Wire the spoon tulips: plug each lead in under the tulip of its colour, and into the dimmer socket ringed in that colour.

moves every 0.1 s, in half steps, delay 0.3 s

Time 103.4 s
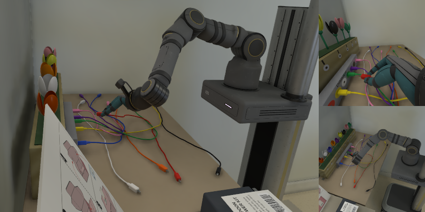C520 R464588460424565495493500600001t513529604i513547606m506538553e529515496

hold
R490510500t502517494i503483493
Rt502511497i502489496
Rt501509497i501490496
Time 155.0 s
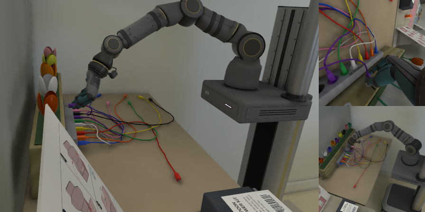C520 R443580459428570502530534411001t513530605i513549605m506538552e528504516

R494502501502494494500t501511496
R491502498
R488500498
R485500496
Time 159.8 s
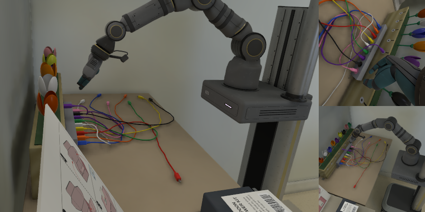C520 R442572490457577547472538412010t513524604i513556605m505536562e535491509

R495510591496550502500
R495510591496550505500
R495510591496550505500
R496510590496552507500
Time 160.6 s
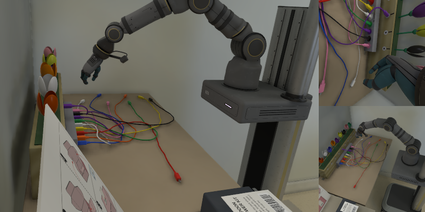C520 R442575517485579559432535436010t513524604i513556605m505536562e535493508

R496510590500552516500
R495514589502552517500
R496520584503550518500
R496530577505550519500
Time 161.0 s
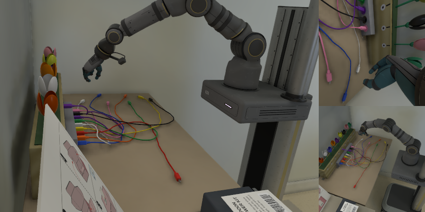C520 R441577530496580560416529455010t513524604i513556605m505536562e533495507

R496542571506550521500
R496554564506550521500
R497562557508548522500
R498562550511544522500
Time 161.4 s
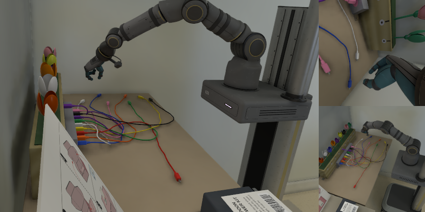C520 R441580543505580560405522479010t513524604i513556605m505536562e531501505

R497558542512540520500
R499548533513532519500
R498534522514522517500
R500520513
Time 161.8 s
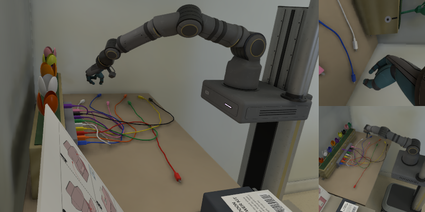C520 R441588552512578561401512505010t513524604i513556605m505536562e527513500

hold
hold
R500502500502500501500
R500500500
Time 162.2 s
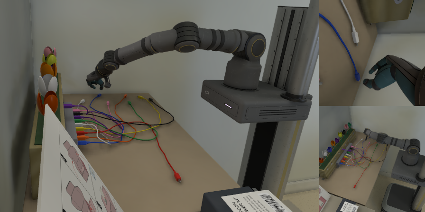C520 R441595557515575564402502520010t513524604i513556605m505536562e527526497

hold
R502500501
R502510504
R504520508502502501500
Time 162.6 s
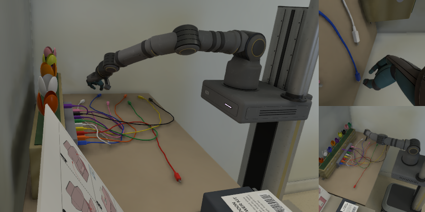C520 R441595557514575565402501521010t513524604i513556605m505536562e527527496

R504536511
R505546512
R504542508
R503532505
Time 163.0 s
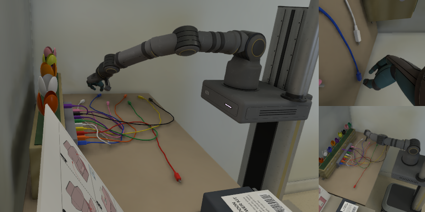C520 R441597557514574565402500521010t513524604i513556605m505536562e527528496

hold
hold
hold
hold
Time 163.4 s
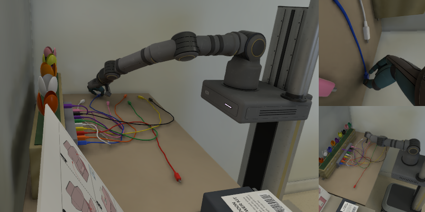C520 R442603559514574566402500521010t513524604i513556605m505536562e527532497

Rt500502500
R500500500t500504500i500497500
R500502500
Rt500504500
Rt500503500i500497500
Rt500504500i500497500
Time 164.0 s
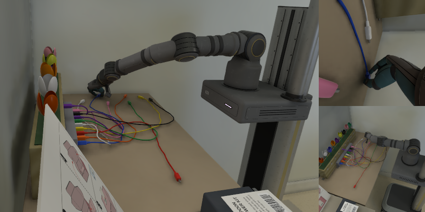C520 R442603559514574566402500521007t513526604i513555605m505536562e527533497

Rt500504500
Rt500504500i500497500
Rt501500500i500501500
Rt501507498i501493498m500500499
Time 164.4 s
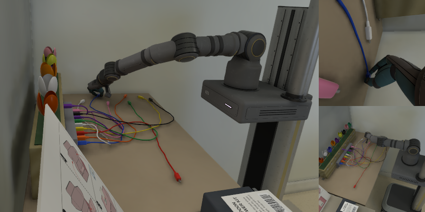C520 R442603559514574566402500521003t512529604i513552605m505536562e527533497

Rt502513495i502487495m500500497
Rt502518493i503482493
Rt502511496i502489496m500500497
Rt501506498i501494498m500500497
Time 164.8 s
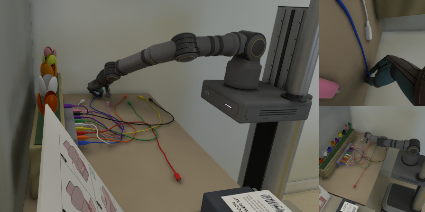C520 R442603559514574566402500521001t512530604i513551605m505537562e527533497

hold
Rm500500497
hold
hold
Rm500500498
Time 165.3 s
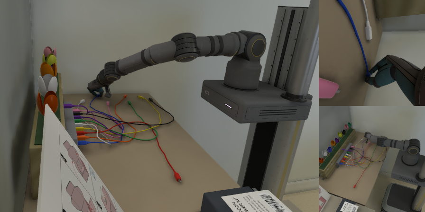C520 R442603559514574566402500521000t512531604i513551605m506537557e527533497

hold
R500496500
R501484498500498500500m500501498
R507464495500494500500
R510432490500482500500
R517406483500470500500
R519394467500458500500
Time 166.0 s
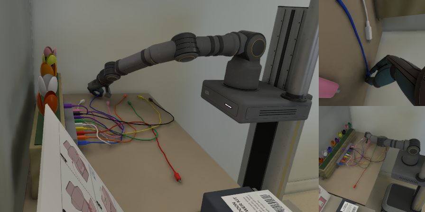C520 R442603559514574566402500521000t512531604i513551605m506537554e527533497

R524396452500452500500
R524412429500448500500
R522430410500446500500
R520448390500444500500t501507498i501492498
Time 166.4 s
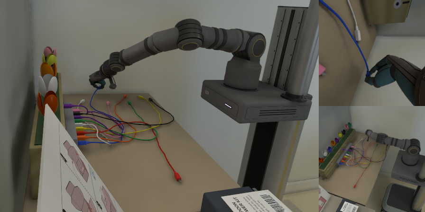C520 R443592557506574567400499510001t512531604i513551605m506538553e529519493

R519462376498444499500i501493498
R518470367498444499500i501492498
R518476365500446497500
R516478363500446500500t501510497i501491497
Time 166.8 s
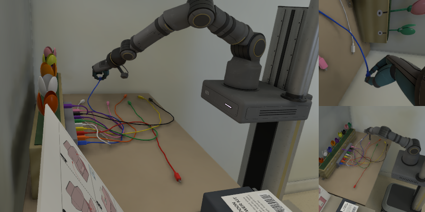C520 R446580545487574566402499482001t512531604i513551605m506538553e536501491

R516480363500446500500t501508497i501493497
R519482363500444500500t501507498i501494498
R519484363500444500500
R521488364500444500500t501506498i501493498
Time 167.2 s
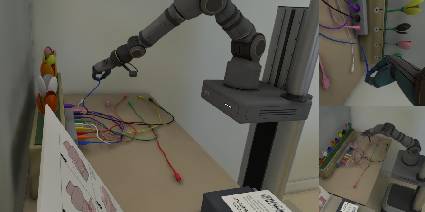C520 R448575525470574560411500455001t512531604i513550605m506538553e543490491

R521492364500444500500
R521496364498444499500
R521498364498444499500t501508497i502491497
R522498363498444499500i501492498
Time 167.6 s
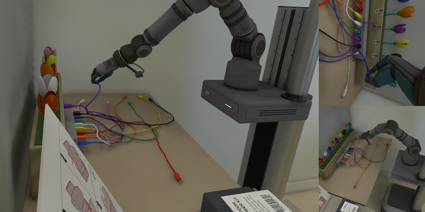C520 R450573504454574549427500432001t513531604i513551605m506538553e548485493

R522500363500444500500t501509497i502490497
R524500364500444500500t501506498i501493498
R521500364500446500500
R522500366498446499500t501507498i501492497
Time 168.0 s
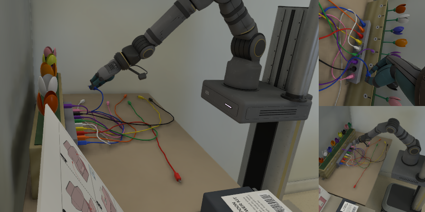C520 R453573483442574534450500414001t513531604i514551605m506538553e548483495

R519500366498444499500t501509497i501491497
R518502367498444499500t501511496i501489496
R516504371500444500500t502513495i502488495
R508510377499444502500t502515494i503486494
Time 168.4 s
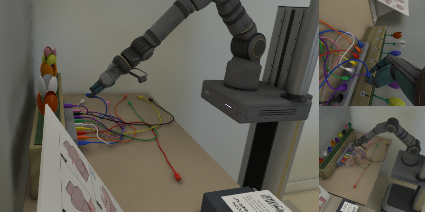C520 R456573462435574517476501403001t513531604i514550605m506538553e546484497

R499518388499446502500t501513495i502488495
R487530412500450500500t501511496i501490496
R478538438500456500500t502513496i501488496
R476538463501468498500t503514495i502486495
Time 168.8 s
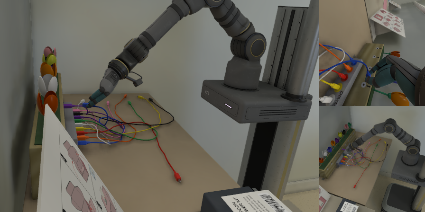C520 R458573441433574497504500400000t513531604i514550605m506538553e540489498

R478530482500478500500t503516494i503484494
hold
R494508498t502510496i501489496
Rt502506498i499494498
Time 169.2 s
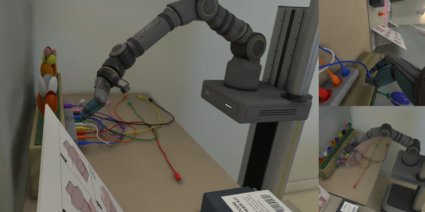C520 R455578429435574482528500404000t512532604i514550605m506538553e535500494

Ri498494498
hold
hold
hold
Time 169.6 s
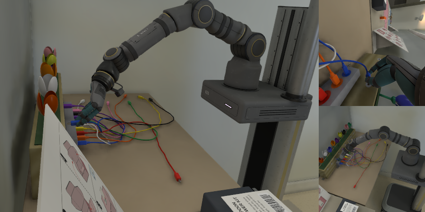C520 R454581427436574478533500405000t512531604i515550605m506538553e533505493

R496500502501502498500t502509497i501492497
R494500501501506498500
R493500502t502510497i502491497
R494500501500506497500
